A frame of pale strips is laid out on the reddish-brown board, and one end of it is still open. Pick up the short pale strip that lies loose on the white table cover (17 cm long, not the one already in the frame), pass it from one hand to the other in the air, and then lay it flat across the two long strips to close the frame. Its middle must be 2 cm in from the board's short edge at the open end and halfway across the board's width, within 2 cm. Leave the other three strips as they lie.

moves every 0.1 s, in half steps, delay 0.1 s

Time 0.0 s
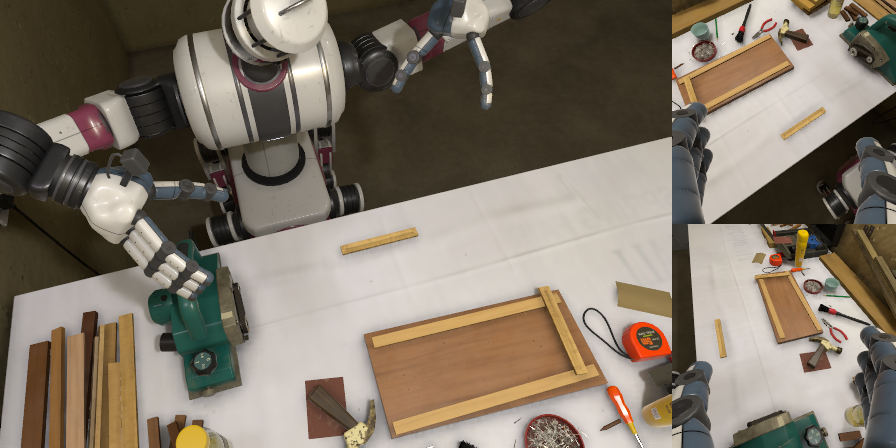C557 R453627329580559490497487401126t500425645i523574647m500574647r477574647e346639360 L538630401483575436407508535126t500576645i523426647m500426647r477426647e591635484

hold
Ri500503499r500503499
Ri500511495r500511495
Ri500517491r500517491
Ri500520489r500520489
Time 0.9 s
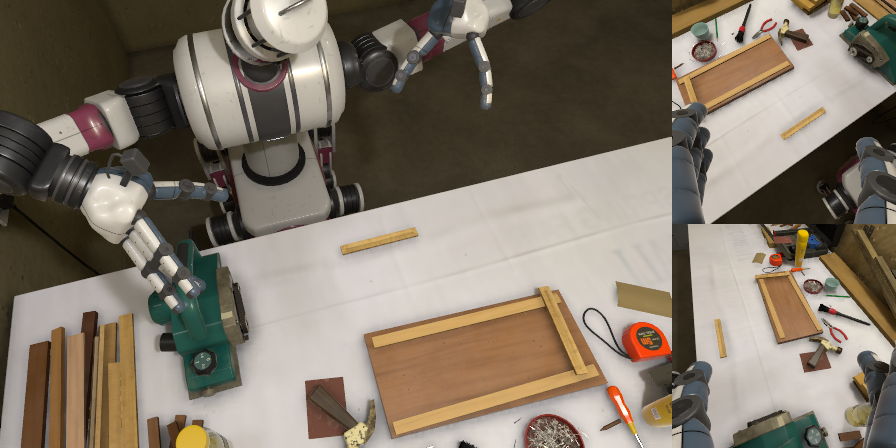C557 R453627329580559490497487401126t500424645i523599632m500574647r477599632e346639360 L538630401483575436407508535126t500576645i523426647m500426647r477426647e591635484

Ri500504496r500504496
Li500498499r500498499
Li500490495r500490495
Li500486493r500486493
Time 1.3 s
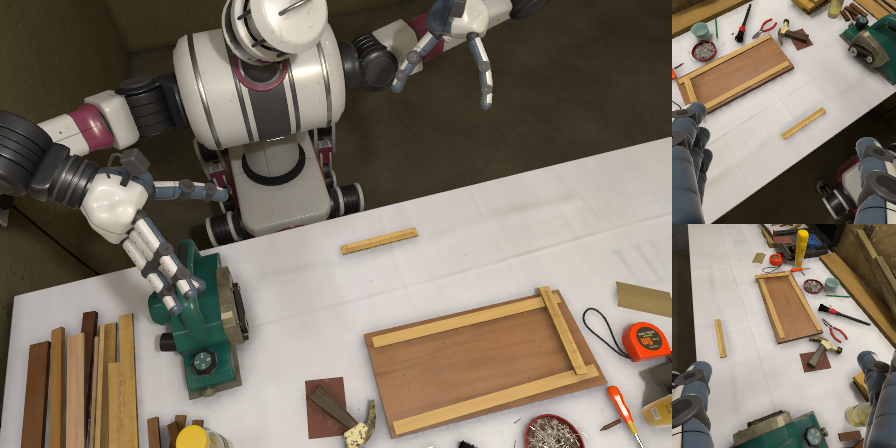C557 R453627329580559490497487401126t500424645i523599633m500574647r477599633e346639360 L538630401483575436407508535126t500576645i523424646m500426647r477424646e591635484

Li500480489r500480489
Li500484491r500484491
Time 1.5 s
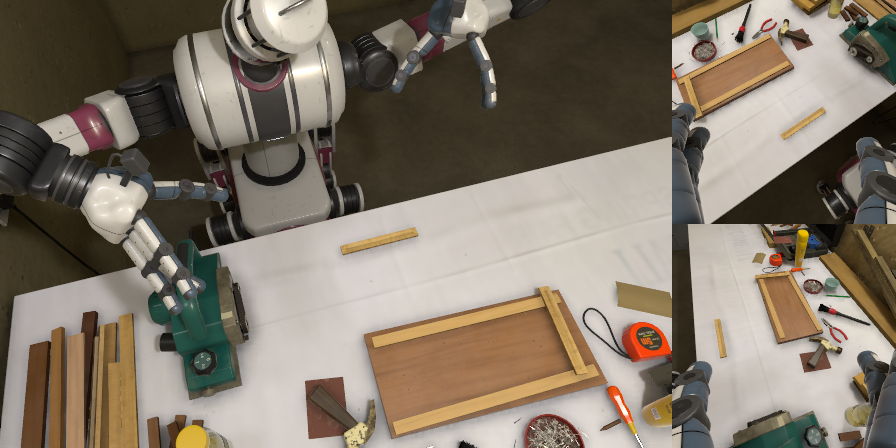C557 R453627329580559490497487401126t500424645i523599633m500574647r477599633e346639360 L538630401483575436407508535126t500576645i523410638m500426647r477410638e591635484

Li500487491r500487491
Li500491492r500491492
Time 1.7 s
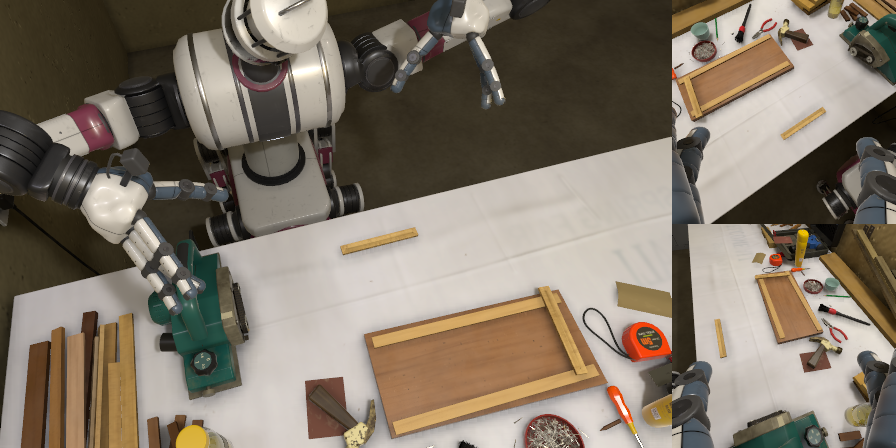C557 R453627329580559490497487401126t500424645i523599633m500574647r477599633e346639360 L538630401483575436407508535126t500576645i523403634m500426647r477403634e591635484

hold
Rt500501500m500499500 Lt500499500m500501500
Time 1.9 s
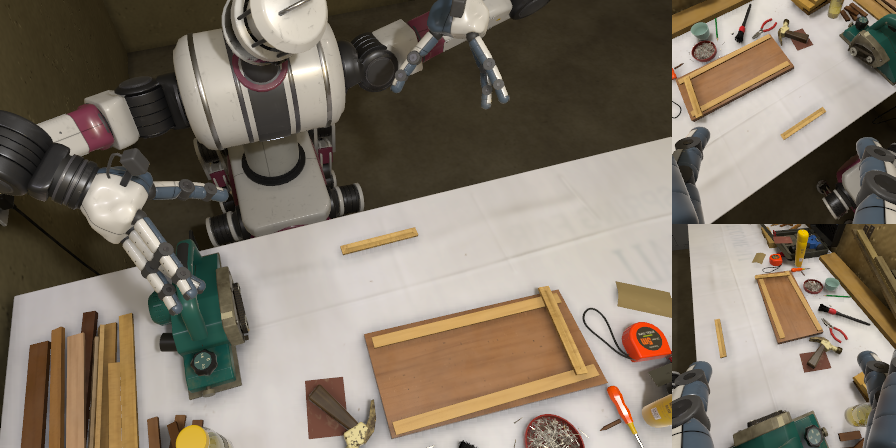C557 R453627329580559490497487401126t500424645i523599633m500574647r477599633e346639360 L538630401483575436407508535126t500576645i523399630m500426647r477399630e591635484

Rt500509500m500491500 L498498496500502500500t500491500m500509500
Rt500512500m500488500 L496494490500506500500t500488500m500512500
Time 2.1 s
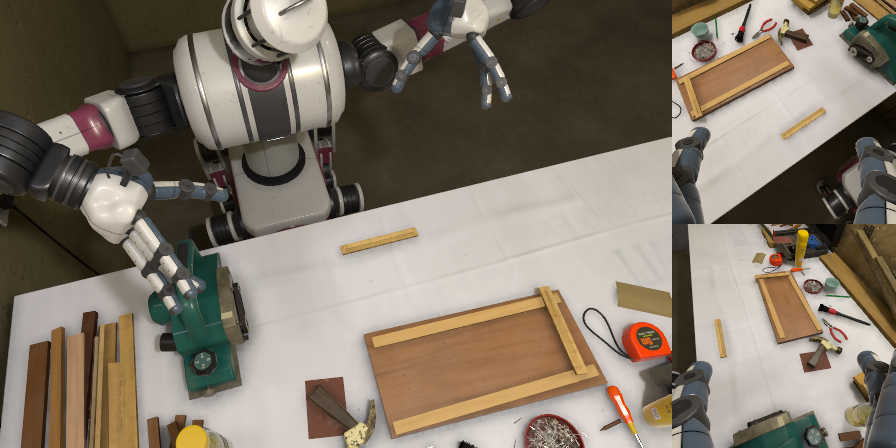C557 R453627329580559490497487401122t500429646i523599633m500569647r477599633e346639360 L538630400482575437407508536123t500571645i523398629m500431647r477398629e591635484

Rt500511500m500489500 L492492482498510500500t500489500i500499500m500511500r500499500e502492486
Rt500509499m500490499 L490490476496514500500t500491499m500511499e504494480
